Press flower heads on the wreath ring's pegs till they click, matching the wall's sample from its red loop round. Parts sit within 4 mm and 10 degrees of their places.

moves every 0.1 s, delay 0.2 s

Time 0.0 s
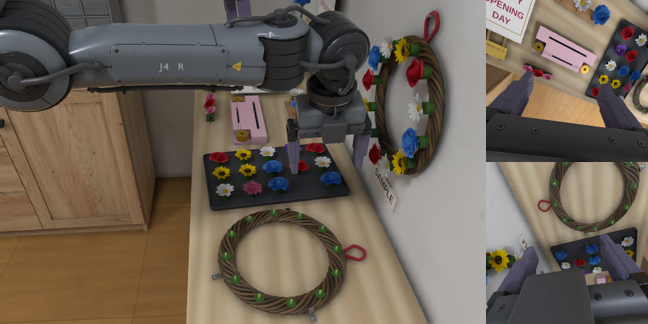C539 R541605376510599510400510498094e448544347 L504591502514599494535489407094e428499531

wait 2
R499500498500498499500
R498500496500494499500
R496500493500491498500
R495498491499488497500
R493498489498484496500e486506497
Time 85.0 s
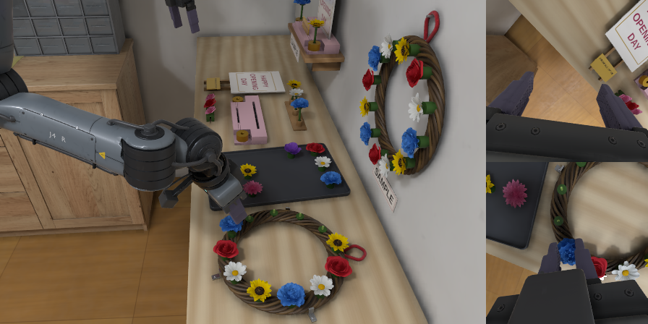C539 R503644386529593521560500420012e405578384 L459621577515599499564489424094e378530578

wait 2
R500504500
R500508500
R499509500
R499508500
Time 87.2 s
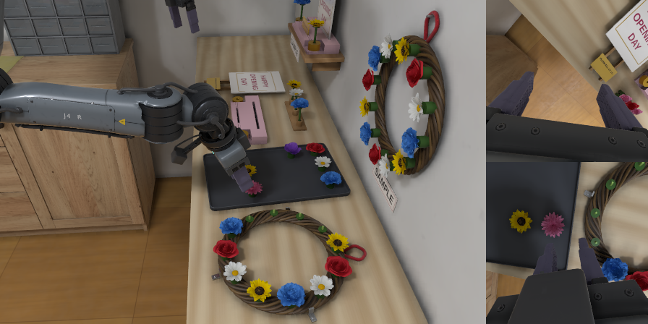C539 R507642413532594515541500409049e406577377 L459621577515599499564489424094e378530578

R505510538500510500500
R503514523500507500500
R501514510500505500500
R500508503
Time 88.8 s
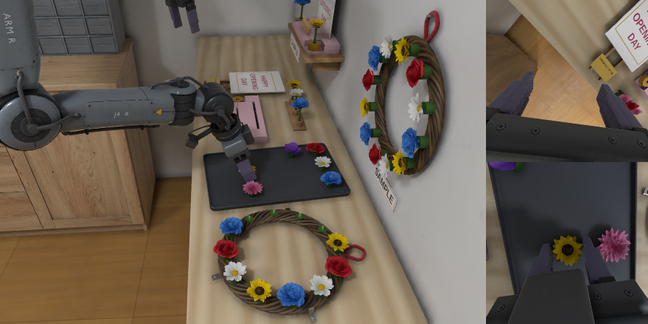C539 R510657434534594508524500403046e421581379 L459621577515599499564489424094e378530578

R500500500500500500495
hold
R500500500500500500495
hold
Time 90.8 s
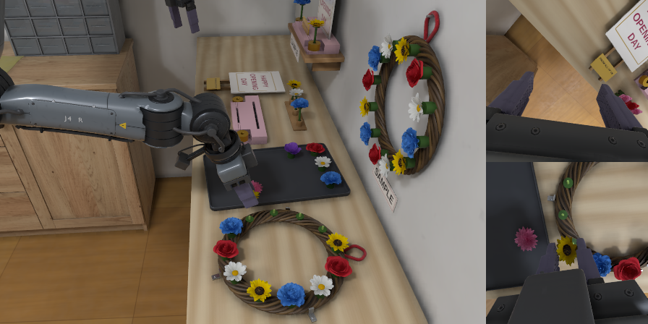C539 R510646395535593506515500401029e403577382 L459621577515599499564489424094e378530578

R500503500
hold
hold
R500504500
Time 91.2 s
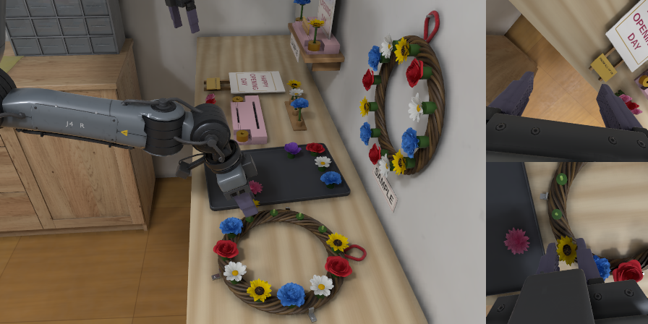C539 R510648395535593505515500401029e403577381 L459621577515599499564489424094e378530578

R500509500
R500509500
R500506500
hold
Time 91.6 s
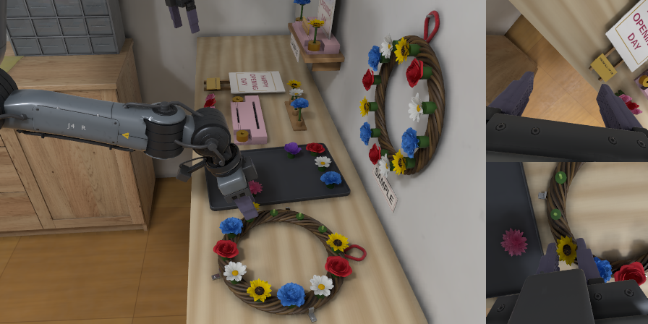C539 R510651395535593505515500401029e404577381 L459621577515599499564489424094e378530578

hold
hold
R500501500500500500521
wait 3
R500500500
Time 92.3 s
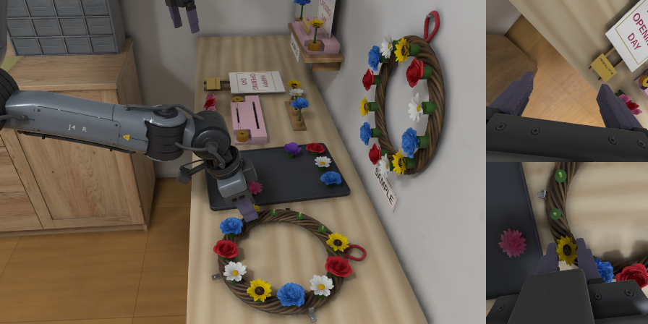C539 R510652395535593505515500401031e404577381 L459621577515599499564489424094e378530578

hold
R502494501
R507484501
R508482501500500500463
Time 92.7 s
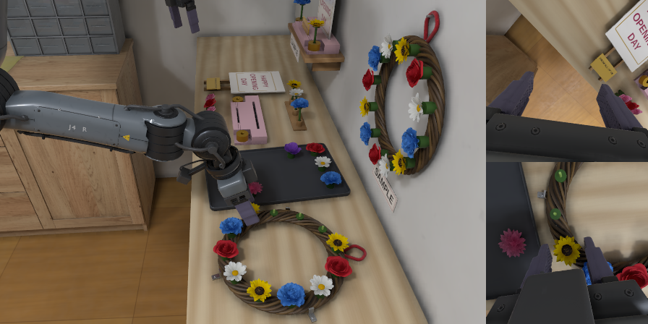C539 R510652395535593505515500401050e404577381 L459621577515599499564489424094e378530578

R504489501
R501496501
hold
hold
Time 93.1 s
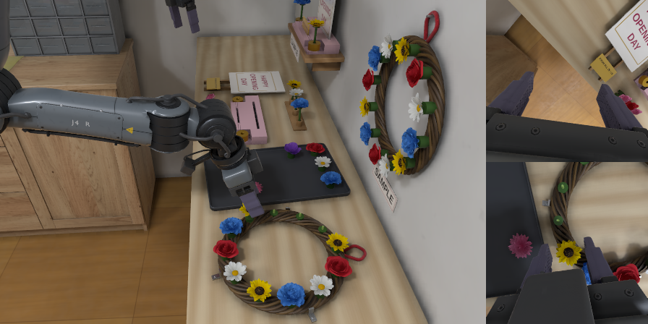C539 R513646395535594505515500401037e405577382 L459621577515599499564489424094e378530578

hold
hold
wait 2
R500504500
R500507500
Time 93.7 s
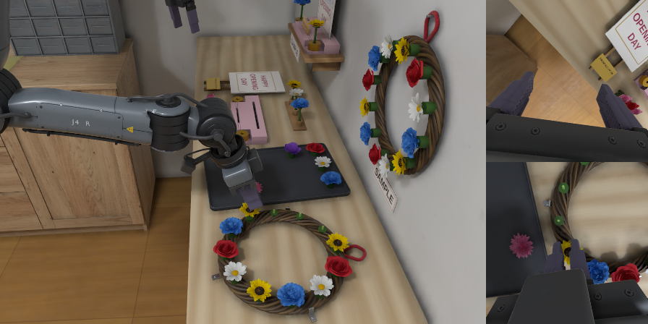C539 R513646395535593505515500401013e405577382 L459621577515599499564489424094e378530578

R499508500
R499508500
R497508500
R497507500
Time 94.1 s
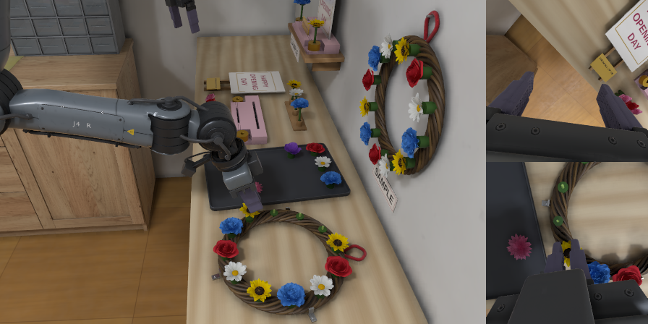C539 R513648395535593505515500401013e405578381 L459621577515599499564489424094e378530578

R498506500
R498505500
hold
hold
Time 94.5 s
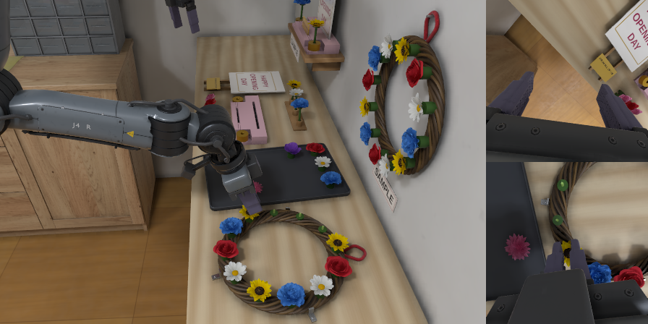C539 R513649395536593505515500401013e405577381 L459621577515599499564489424094e378530578

R502494506500499501500
R507485513501498500540
R519484527501496499540
R527490540500495499540
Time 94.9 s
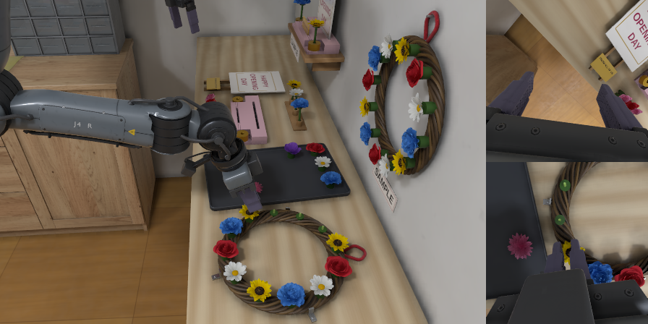C539 R514646398535593506516500401013e406578382 L459621577515599499564489424094e378530578

R532495545500495499540
R531498545500495499540
R531500545500495499527
R531500546501495499500
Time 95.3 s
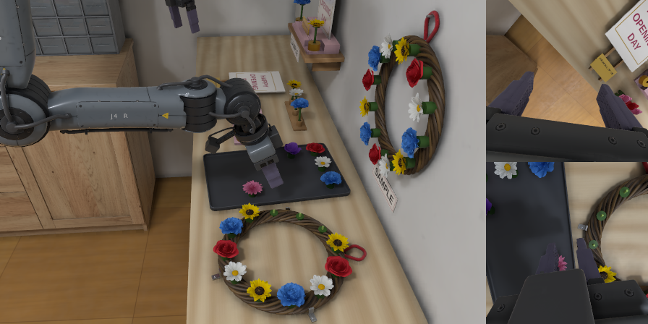C539 R527643417536593509524500403044e422582382 L459621577515599499564489424094e378530578

R531499546501496499500
R531499546501495499500
R531500545500495499500
R530500545500495499500
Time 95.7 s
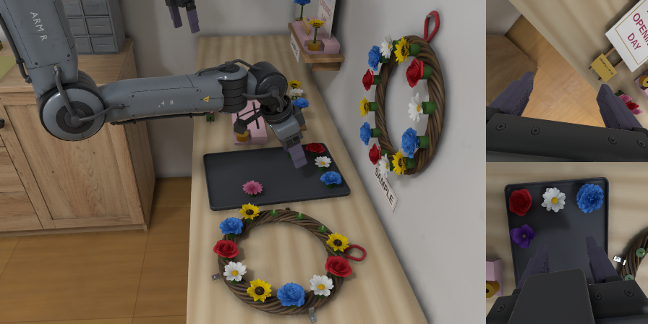C539 R541643437537592512531500405057e441582390 L459621577515599499564489424094e378530578

R527503540501495499500
R523506534501495499500
R514510523500496500500
R507512511500498500500
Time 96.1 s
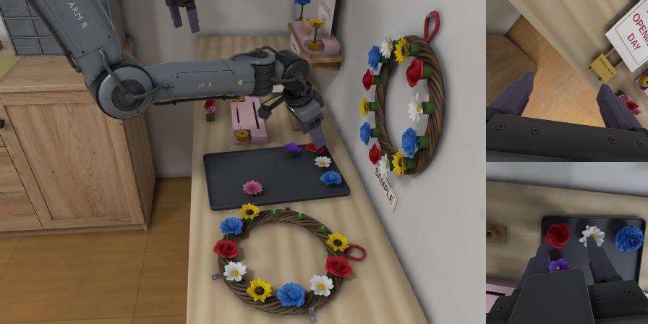C539 R553645455537592515538500408057e457578401 L459621577515599499564489424094e378530578

R502509503
hold
hold
R498510500
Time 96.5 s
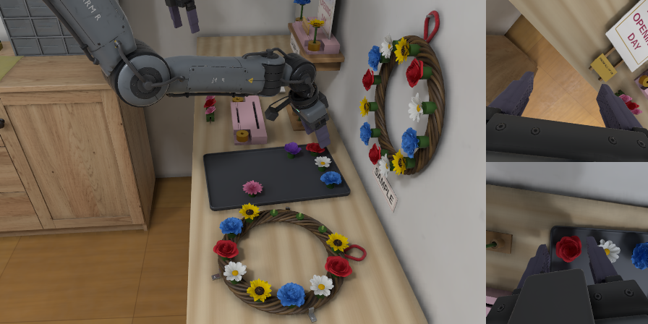C539 R555648458536592516540500408057e460576404 L459621577515599499564489424094e378530578

R497520500
R498520500
R500514500500499500495
R501507500
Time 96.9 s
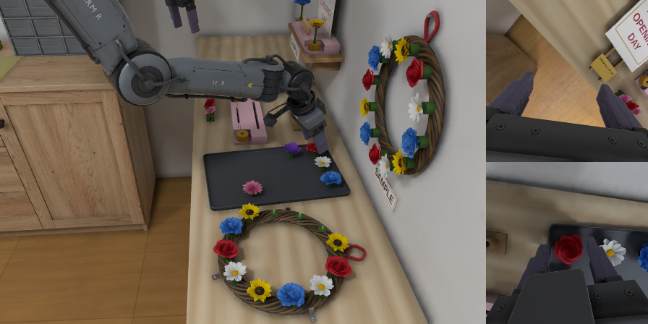C539 R555655458536592516540500408057e461576405 L459621577515599499564489424094e378530578

R500503500
hold
R500501500500500500495
hold
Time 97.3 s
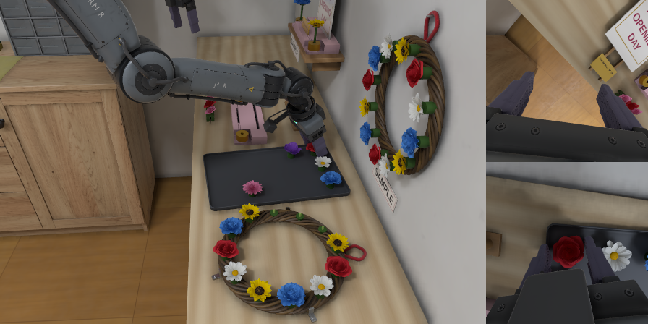C539 R555657458536592516541500409052e462575405 L459621577515599499564489424094e378530578

R500500500500500500495
hold
R500500500500500500495
hold
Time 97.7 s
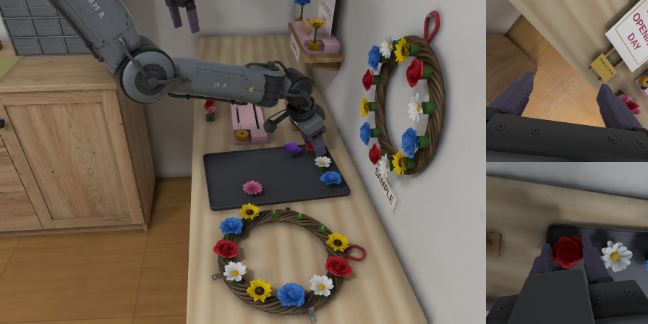C539 R555657458536592516541500409043e462575405 L459621577515599499564489424094e378530578

R500500500500500500495
hold
R500498499500500500496
R500486499500501500500
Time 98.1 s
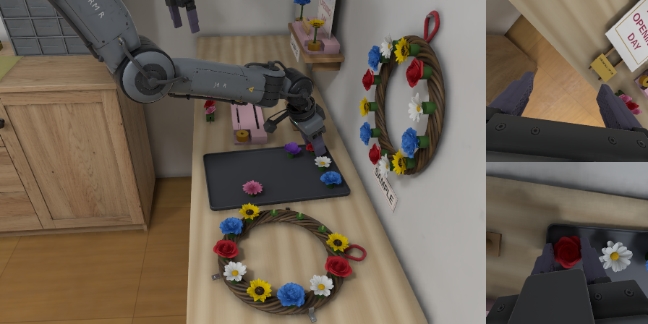C539 R555657458536592516541500409039e462575405 L459621577515599499564489424094e378530578

R498474497500501500496
R493465487500501500505
R487464474500502500500
R480476462500502500505
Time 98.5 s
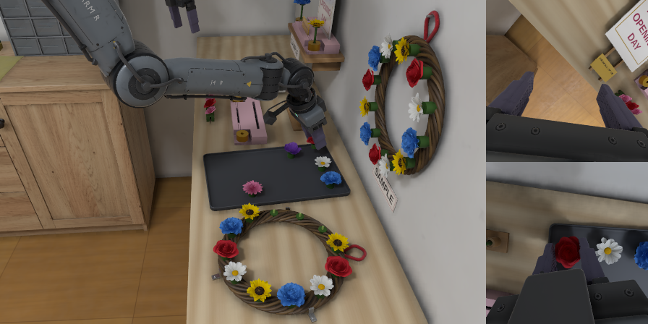C539 R553646456537592516539500408035e457578401 L459621577515599499564489424094e378530578

R476489455500502500500
R475497452500502500505
R475500451
R475501451500502500505
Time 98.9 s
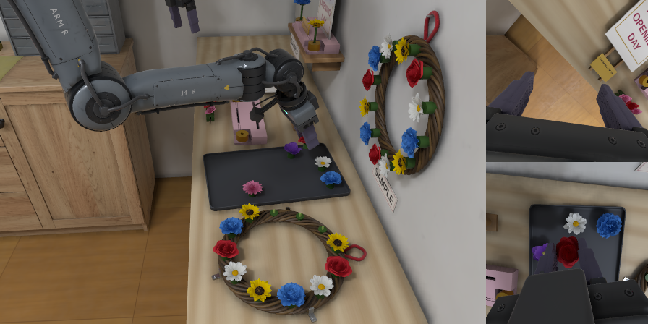C539 R543639437537592515537500407032e441582390 L459621577515599499564489424094e378530578

R474501451
R474502452500502500500
R475503453
R479509458499502500500
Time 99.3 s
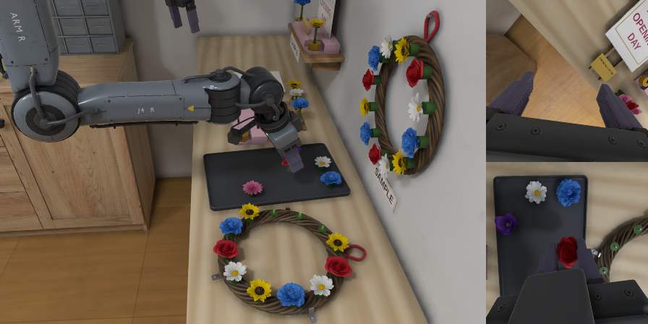C539 R532640415538592514534501406029e423582386 L459621577515599499564489424094e378530578

R483516467499502500500
R491518481
R497517493500501500500
R500510499
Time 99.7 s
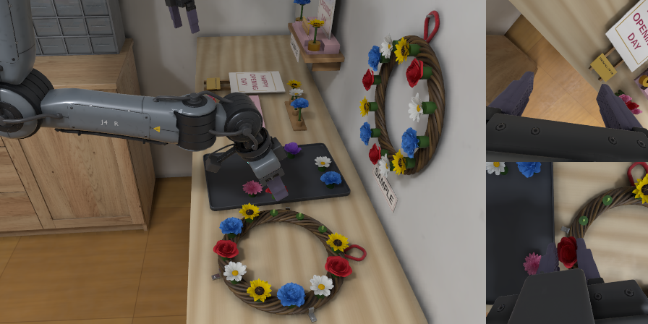C539 R524646401538592513532500405029e415580386 L459621577515599499564489424094e378530578

hold
hold
hold
R500505500
R500510500
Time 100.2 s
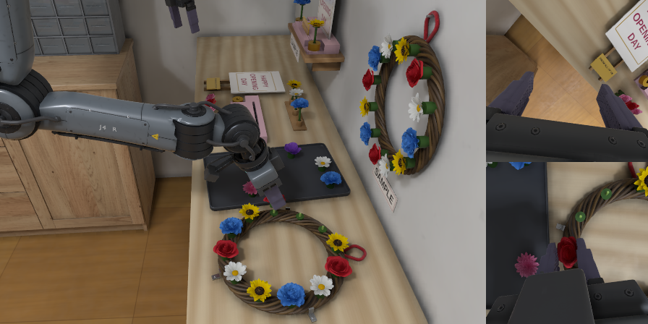C539 R524648400538592513532500405029e415580385 L459621577515599499564489424094e378530578

R501509500
R500505500
R500502500
hold
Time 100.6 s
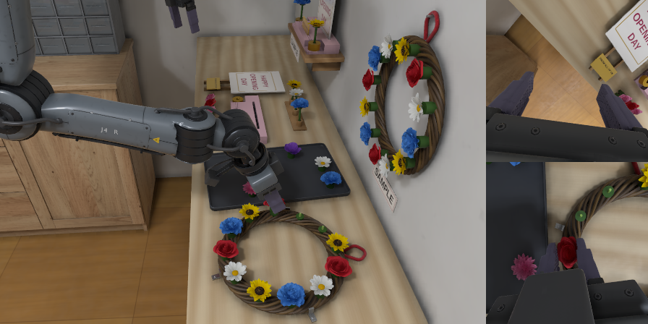C539 R524651400538592513532500405029e416581385 L459621577515599499564489424094e378530578

hold
R500500500
hold
hold
hold
R500500500500500500524
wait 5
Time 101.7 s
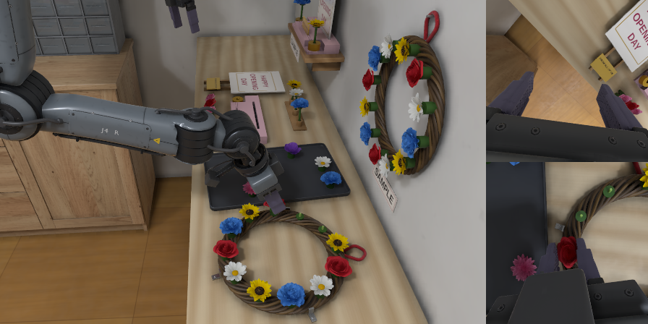C539 R524651400538592513532500405030e416581385 L459621577515599499564489424094e378530578

hold
hold
R501495500
R504484500
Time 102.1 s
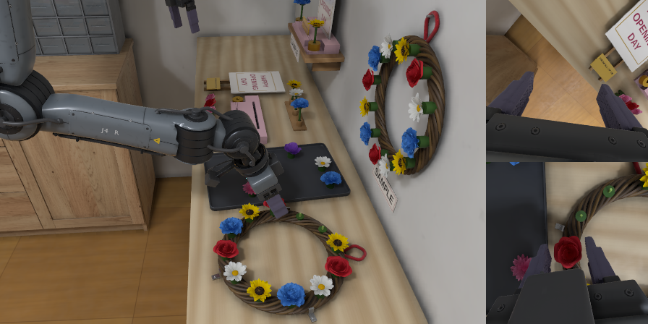C539 R524652400538592513532500405053e416581385 L459621577515599499564489424094e378530578

R505479501500500500460
R503486501
hold
R500499500
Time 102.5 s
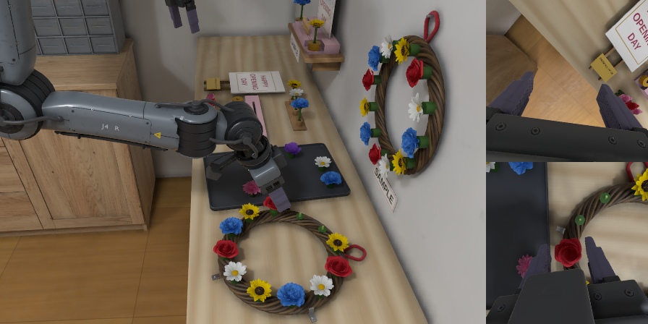C539 R526645401538591513532500405053e416581386 L459621577515599499564489424094e378530578

hold
hold
hold
hold
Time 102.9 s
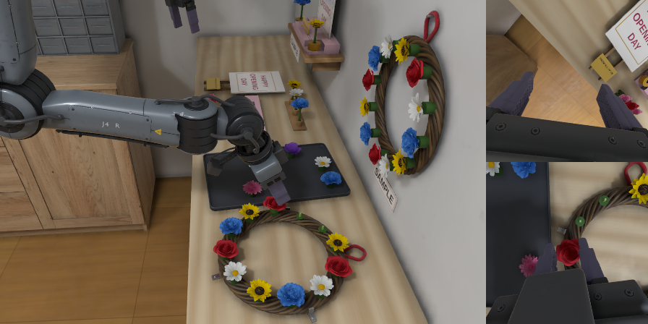C539 R526644401538592513532500405021e416581386 L459621577515599499564489424094e378530578

hold
R500504500
R500508500
R499509500
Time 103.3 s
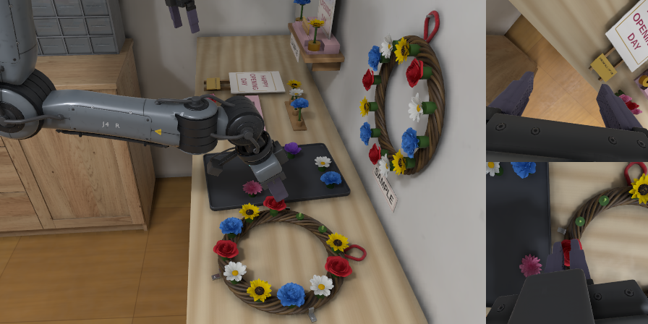C539 R526645401538592513532500405013e416581386 L459621577515599499564489424094e378530578

R499508500
R497508500
R497508500
R497507500
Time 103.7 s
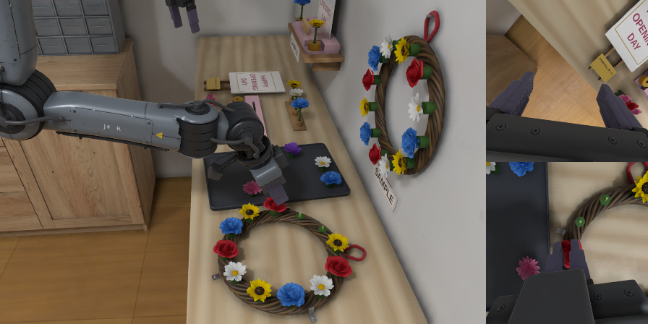C539 R526647401539591513532500405013e416581385 L459621577515599499564489424094e378530578

hold
hold
R502495503
R508487507500501501540
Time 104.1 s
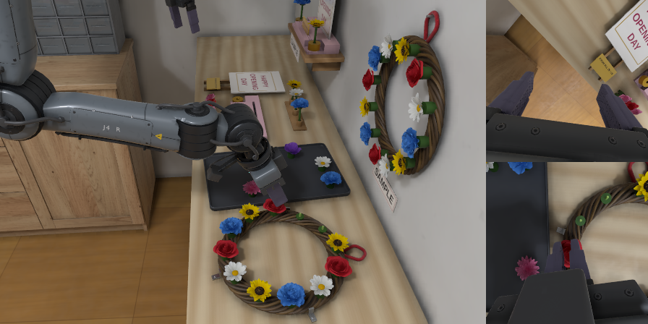C539 R526648401539591513532500405013e416581385 L459621577515599499564489424094e378530578

R522484516500501500540
R533489524500501500540
R538495527500501500540
R538498527500501500536
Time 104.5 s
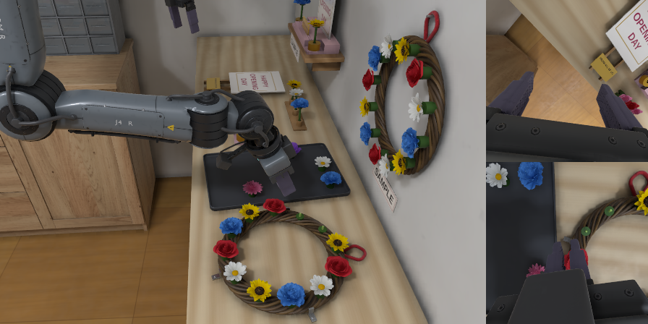C539 R534643407538592512530500405021e425582386 L459621577515599499564489424094e378530578

R537500527500501500500
R536501527500501500500
R533504524500502499500
R528508520
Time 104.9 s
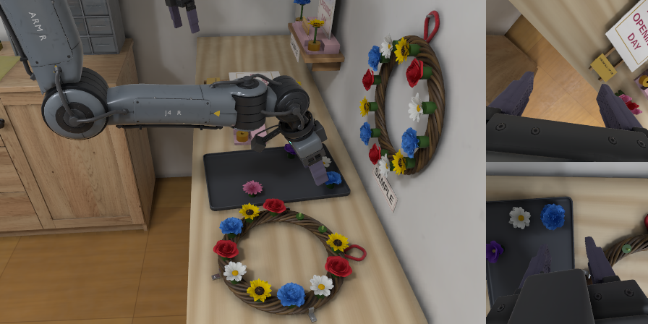C539 R551643419538592511529500404053e443582389 L459621577515599499564489424094e378530578

R516512512
R506513505
R501509501
hold
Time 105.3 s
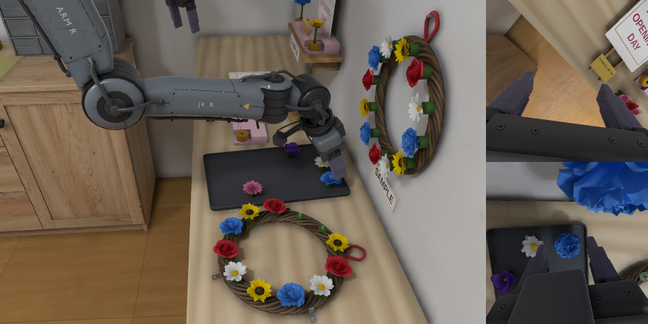C539 R559648425539591511528500404057e453580392 L459621577515599499564489424094e378530578

hold
hold
R500511501
R500520502
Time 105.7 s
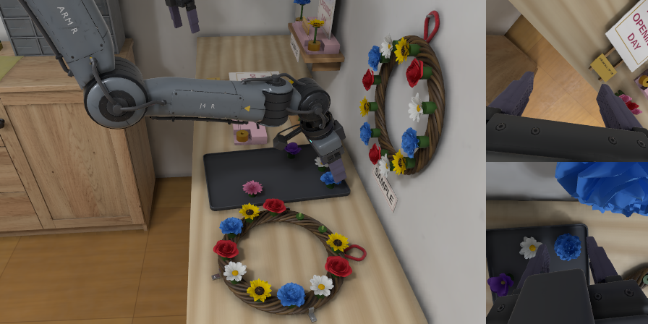C539 R560648425539591511528500404057e453580392 L459621577515599499564489424094e378530578

R500519501
R500514500500501500495
R500508500
R500503501
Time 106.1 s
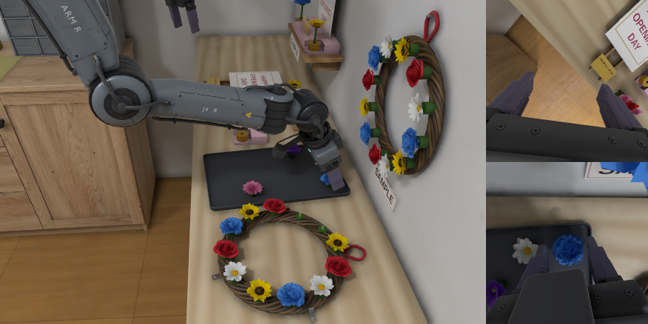C539 R560656426539591511527500404057e456579393 L459621577515599499564489424094e378530578

R500501500
R500501500500499500495
R500500500
R500500500500500500495
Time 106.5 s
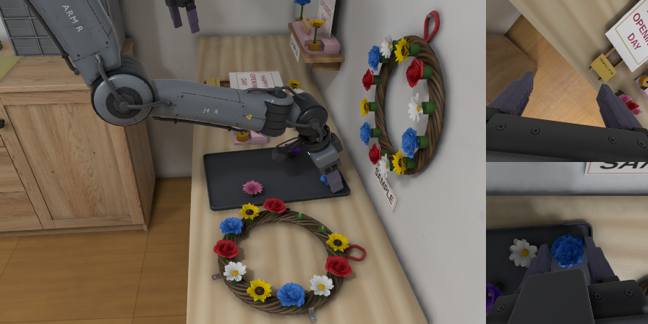C539 R560657426539591511527500404046e456579393 L459621577515599499564489424094e378530578

hold
R500500500500500500495
hold
R500500500500500500495
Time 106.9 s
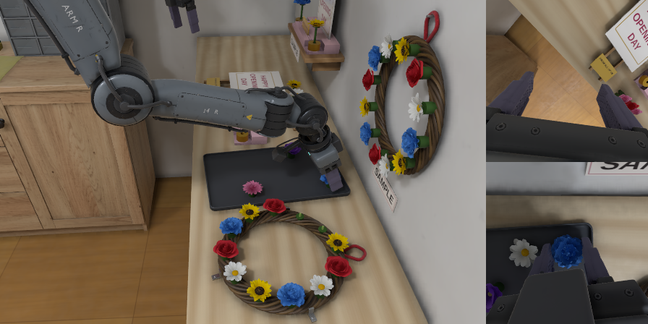C539 R560657426539591511527500404042e456579393 L459621577515599499564489424094e378530578

hold
R500498500500500500496
R500488499500501500500
R498476497500502500496
